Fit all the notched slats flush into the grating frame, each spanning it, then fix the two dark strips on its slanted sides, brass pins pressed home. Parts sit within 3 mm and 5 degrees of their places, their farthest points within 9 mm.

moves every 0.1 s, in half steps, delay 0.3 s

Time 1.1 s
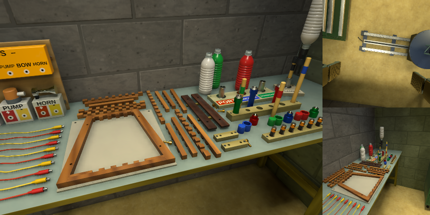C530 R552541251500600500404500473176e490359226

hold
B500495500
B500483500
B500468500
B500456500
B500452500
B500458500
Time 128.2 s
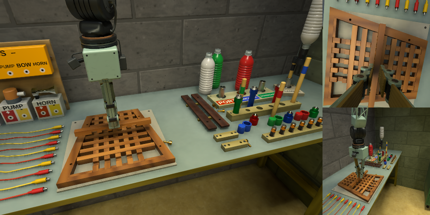C530 R461585376499600504473496596015e451394325

R519520432494500499500
R511530461
R504530484494500499500
R502520496
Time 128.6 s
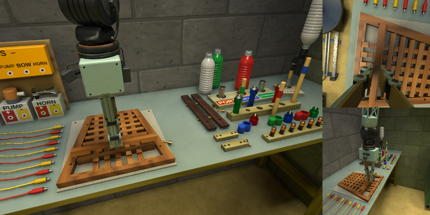C530 R467587354500600503473497596015e458389320

R500508500
hold
hold
hold
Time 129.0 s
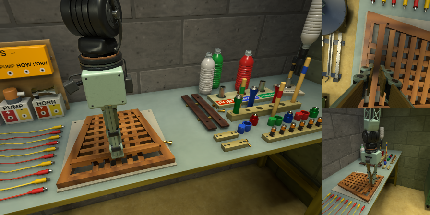C530 R468591352500600500473500596015e459393322

R500510500
R500518502
R500520502
R500514502
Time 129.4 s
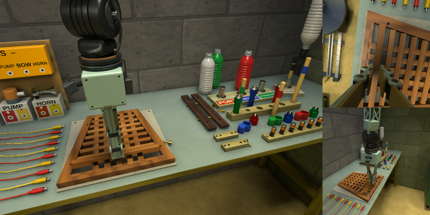C530 R468592352500600500473500596015e459393322

R500510500
R498508500500500500510
R498504500500500500505
hold
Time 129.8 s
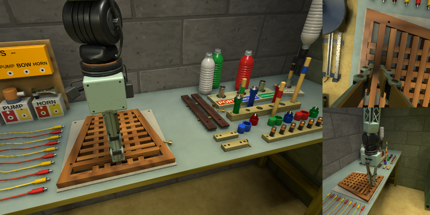C530 R468595352500600500473500596015e460396324

hold
R500500500
R500490500
R500482498
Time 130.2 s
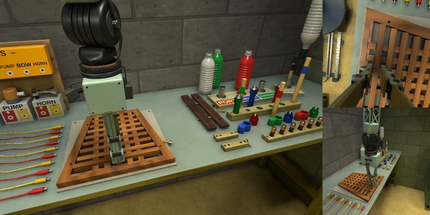C530 R468595352500600500473500596020e460396325

R504484486
R507494475
R507506479
R503512492
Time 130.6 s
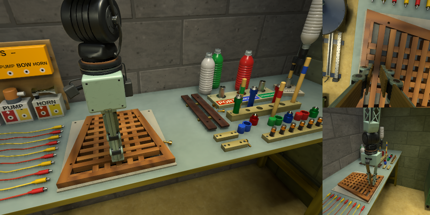C530 R468593351500600500473500596020e460394323

R500516500
R500514502
R500514500
R498516500
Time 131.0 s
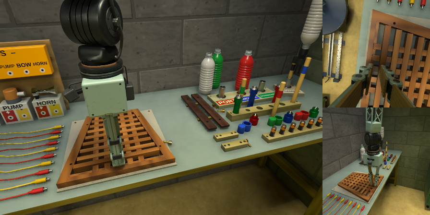C530 R469595349500600500473500596020e461395323

R498512500
hold
hold
hold
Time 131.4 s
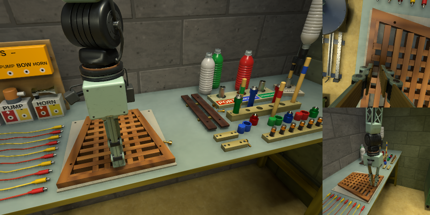C530 R469595349500600501473500596020e461396324

R502492502500496500500
R507472507500488500521
R526462530500476500500
R546468552500466500500
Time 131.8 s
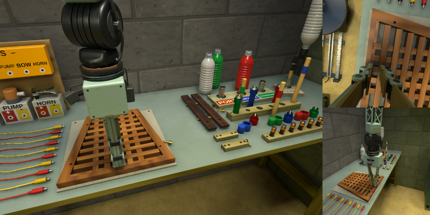C530 R469595349500600500472500596020e461395323

R558486566498462500500
R562494568500462500500
R562500568500462500500
R564502569502462498500
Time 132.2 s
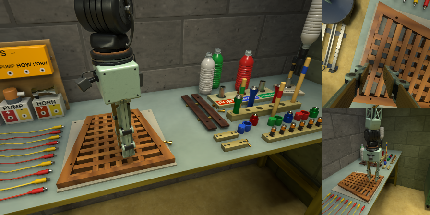C530 R477589358500600500452500588041e465393321

R564500569502462498500
R562500568504460499500
R562500568504460499500
R562500566504462499500
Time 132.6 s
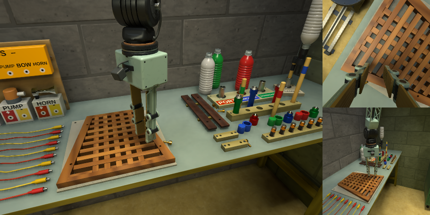C530 R490589372499600499429500570041e472399323

R564502569502462498500
R562502568502462496500
R562502568504462497500
R562500568504462499500
